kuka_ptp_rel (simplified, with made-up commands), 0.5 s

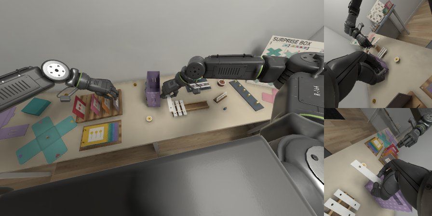R joints 85 56 -100 118 97 -44 -37, 428 -112 964, 11 -1 -99, 1 100 -1, 8, tips 14 24 90, 15 53 91, 5 38 52, -9 35 47, -18 35 43. L joints 84 61 -93 108 122 -54 -69, 454 154 1004, 10 -14 -98, 16 98 -12, 11, tips 13 -27 105, 20 -51 105, 5 -51 105, -8 -34 55, -18 -33 50. Torso joints 766. Base. Head -12 60. Camera 119 -13 1419, 49 -10 -87, -20 -98 0

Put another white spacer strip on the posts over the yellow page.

R: PTP_REL {A1 -4.43, A2 -11.42, A3 -2.70, A4 -0.75, A5 -19.12, A6 4.38, A7 18.12}
R: GRIP(0.0)
L: PTP_REL {A1 -0.03, A2 0.02, A3 -0.04, A4 0.10, A5 -0.09, A6 0.10, A7 0.05}
L: GRIP(11.7)
